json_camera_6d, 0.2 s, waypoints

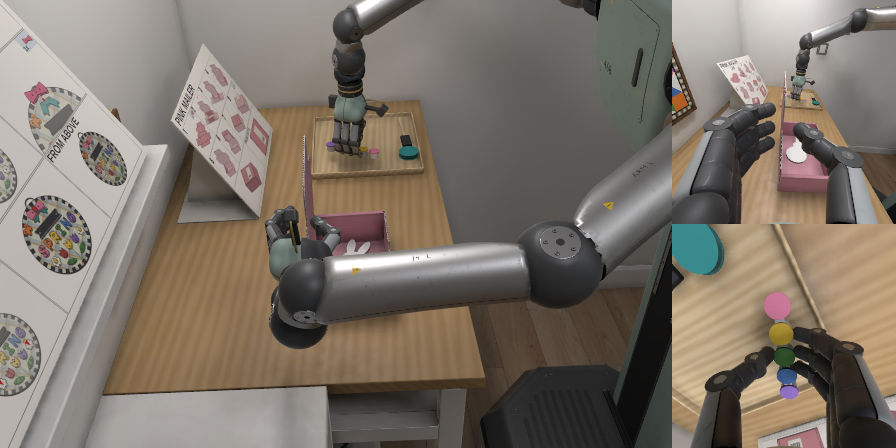R 44 -194 1640, 6 80 60, -42 57 -71, 20, tips 0 -20 145, 23 17 146, 0 18 146, -23 17 146. L -52 2 1035, -2 -51 86, 100 -6 -1, 20, tips 0 20 145, 23 -18 146, 0 -18 146, -23 -17 146. Base. Camera 890, -6 -80 -60
{"right": {"position": [0.044, -0.194, 1.640], "rotation": [0.905, 0.206, -0.373, -0.421, 0.565, -0.710], "gripper": 0.020, "thumb": [0.000, -0.020, 0.145], "index": [0.023, 0.017, 0.146], "middle": [0.000, 0.018, 0.146], "ring": [-0.023, 0.017, 0.146]}, "left": {"position": [-0.052, 0.002, 1.035], "rotation": [-0.062, -0.858, -0.510, 0.998, -0.064, -0.013], "gripper": 0.020, "thumb": [0.000, 0.020, 0.145], "index": [0.023, -0.018, 0.146], "middle": [0.000, -0.018, 0.146], "ring": [-0.023, -0.017, 0.146]}, "base": [0.000, 0.000, 0.000]}

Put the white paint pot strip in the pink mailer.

{"right": {"position": [0.043, -0.208, 1.630], "rotation": [0.905, 0.204, -0.374, -0.421, 0.566, -0.709], "gripper": 0.005, "thumb": [0.000, -0.010, 0.141], "index": [0.023, 0.012, 0.145], "middle": [0.000, 0.012, 0.145], "ring": [-0.023, 0.012, 0.145]}, "left": {"position": [-0.052, 0.002, 1.035], "rotation": [-0.062, -0.857, -0.511, 0.998, -0.064, -0.013], "gripper": 0.020, "thumb": [0.000, 0.020, 0.145], "index": [0.023, -0.019, 0.147], "middle": [0.000, -0.018, 0.146], "ring": [-0.023, -0.018, 0.147]}, "base": [0.000, 0.000, 0.000]}
